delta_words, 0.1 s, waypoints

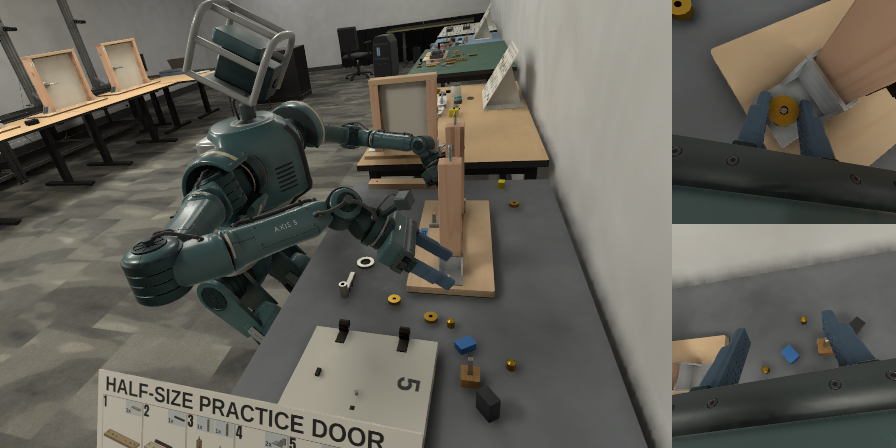R 131 426 578, 80 58 -17, -20 -1 -98, 75. L 301 592 1159, 36 71 -60, -85 -1 -53, 29. Base. Camera 1378, -7 48 88, 99 14 0

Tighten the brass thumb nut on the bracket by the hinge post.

R right 0 tipaway 0 L up 1 cw 9 close 7 B500500500
